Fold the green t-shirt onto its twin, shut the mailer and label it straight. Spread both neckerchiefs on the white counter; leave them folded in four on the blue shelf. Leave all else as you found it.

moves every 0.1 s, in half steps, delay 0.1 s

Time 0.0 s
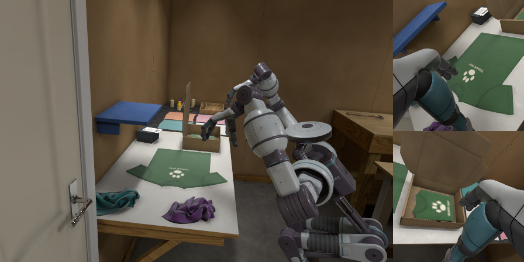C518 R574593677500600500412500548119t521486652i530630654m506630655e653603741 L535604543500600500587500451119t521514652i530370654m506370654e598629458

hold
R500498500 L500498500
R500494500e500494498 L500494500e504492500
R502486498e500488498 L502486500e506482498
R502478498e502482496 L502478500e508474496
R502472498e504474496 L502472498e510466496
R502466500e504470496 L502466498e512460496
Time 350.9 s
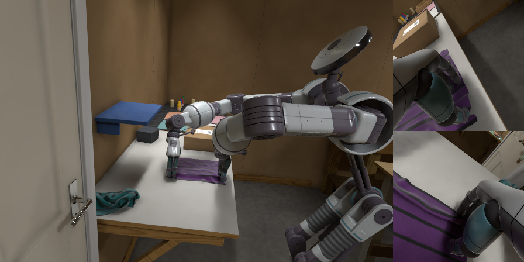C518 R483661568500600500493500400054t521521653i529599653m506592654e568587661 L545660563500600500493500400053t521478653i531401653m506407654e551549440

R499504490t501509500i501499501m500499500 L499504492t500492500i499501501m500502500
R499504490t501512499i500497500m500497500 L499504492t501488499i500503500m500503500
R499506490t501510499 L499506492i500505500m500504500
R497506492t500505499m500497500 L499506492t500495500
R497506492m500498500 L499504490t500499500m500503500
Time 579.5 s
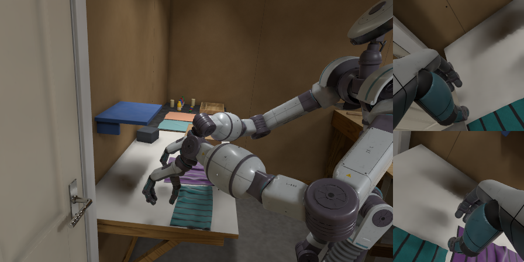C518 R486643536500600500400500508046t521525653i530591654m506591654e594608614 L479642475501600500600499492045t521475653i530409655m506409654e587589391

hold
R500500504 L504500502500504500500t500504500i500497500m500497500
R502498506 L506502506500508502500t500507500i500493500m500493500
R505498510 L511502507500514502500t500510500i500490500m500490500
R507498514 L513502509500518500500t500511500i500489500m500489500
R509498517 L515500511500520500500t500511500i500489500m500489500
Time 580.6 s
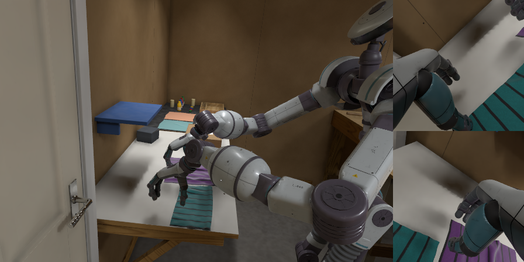C518 R490642543500600500400500508046t521525653i530591654m506591654e598608620 L485643480499600500592501462089t521497653i530387655m506387654e589587387

R519494537e519490537 L523506518502536498500
R519494537 L523506518502538500500
R519494537 L525506518502538500500
R521494537 L525508518500538498500
R521494539 L525508518500536498500
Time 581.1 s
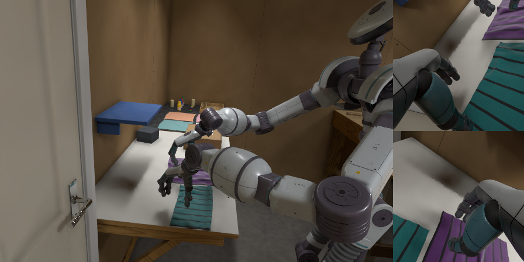C518 R495640553500600500400500508046t521525653i530591654m506591654e603606629 L492645485499600500574501433089t521497653i530387655m506387654e589584384

R523494540 L525508520502536498500
R523492540 L528508522502538498500
R525490544 L528508524500538500500
R527490544 L530508526500536500500
R527490548 L530512524500536498500
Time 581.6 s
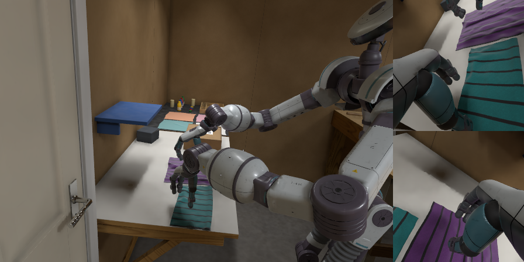C518 R501638564500600500400500508046t521525653i530591654m506591654e610605638 L499647490499600500548501412089t521497653i530387655m506387654e588584386

R527488548e531478544 L530512524500536498500
R527490548 L528512522500536498500
R529492548 L525512520500536498500
R530494550 L521512519500536498500
R530494550 L519514515500536498500e481502521
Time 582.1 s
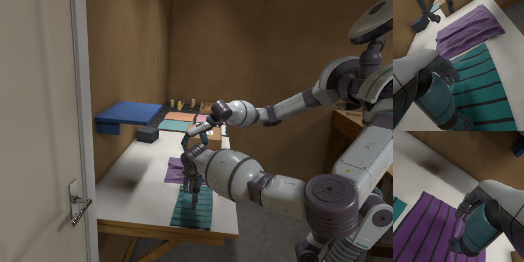C518 R509635576500600500400500508046t521525653i530591654m506591654e619600649 L506650496499600500516500401089t521497653i530387655m506387654e586586390

R529496546 L515514511500536498500
R525498544 L508516503500526500500
R523498540 L504516502500514500500
R520500535 L502516500500506498500
R518500531 L502516500
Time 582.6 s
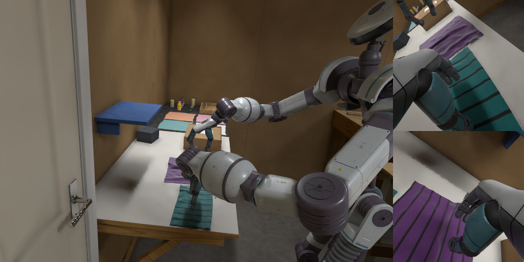C518 R516634588500600500400500507046t521525653i530591654m506591654e630595659 L509654498499600500493500400090t521497653i530387655m506387654e583587394

R516500527 L502516500
R514500523 L502514498
R511500517 L502512500
R507500514 L500508500
R505502508
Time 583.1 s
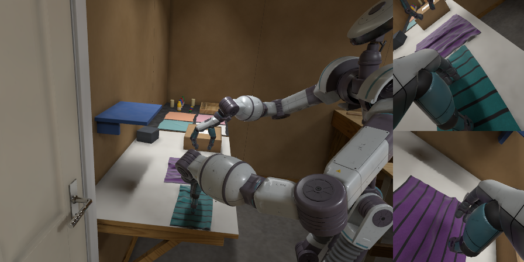C518 R519634594500600500400500507046t521525653i530591654m506591654e636592664 L510658498500600500493500400090t521497653i530387655m506387654e583589395

hold
R500500500
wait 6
L500502500
L500508500
L502514500502500500500
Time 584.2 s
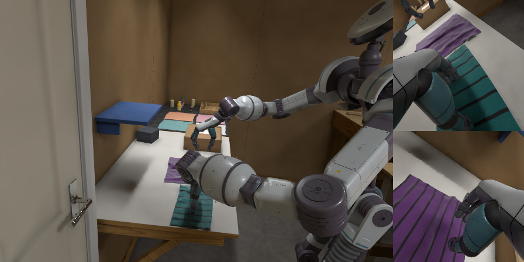C518 R520634595500600500400500508046t521525653i530591654m506591654e636591664 L510658498500600500493500400090t521497653i530387655m506387654e583589395

L502516498
L500514498
L500514498
hold
L500512498
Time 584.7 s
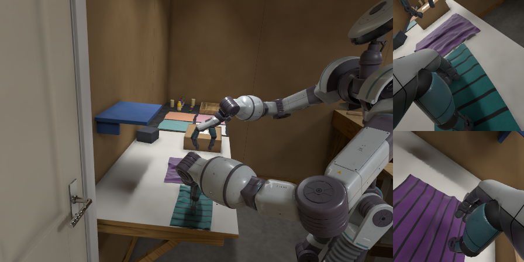C518 R520634595500600500400500508046t521525653i530591654m506591654e636591664 L510660498499600501493501400090t521497653i530387655m506387654e584590396

L500510498m500500501
hold
L502508498
hold
hold
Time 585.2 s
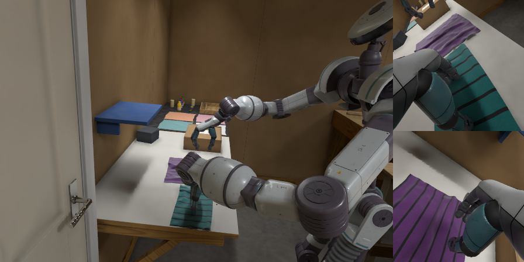C518 R520635595500600500400500508046t521525653i530591654m506591654e636592664 L510660498499600502493502400090t521497653i530387655m506387654e584590395

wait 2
L500508496498496498500
L501508492498492498500
L501510490498488500500m499500501
L503510488498484500500
L503510486498482498500
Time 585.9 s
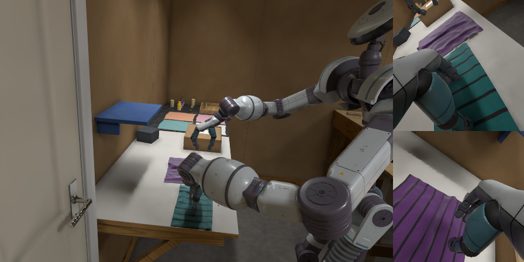C518 R520634595500600500400500508046t521525653i530591654m506591654e636591664 L510660497499600502499502400090t521497653i530387655m506385654e585590394

L503510488498480498500m499502501
L501510490498478498500t501501501m500503501
L503510492498478498500
L504510494498478498500m500503501
L504510494498478500500t501498500i500501500m500501500
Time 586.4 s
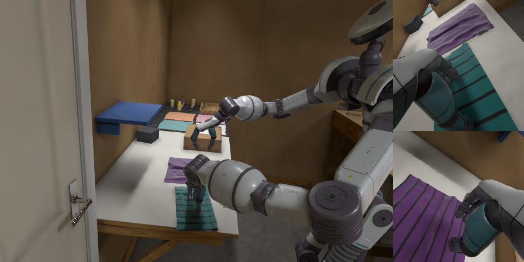C518 R520634595500600500400500508046t521525653i530591654m506591654e636591664 L510660495500600502517502402091t521498654i530387655m506386655e589590389

L504510494498478500500t501492500i500504500m500502499
L504510494498478498500t501486500i500508500m500504499
L504510498498478498500t502485500i500509500m500505500
L504508498500480500500t502490500i500506500m500505500
L506510498500480500500m500505501
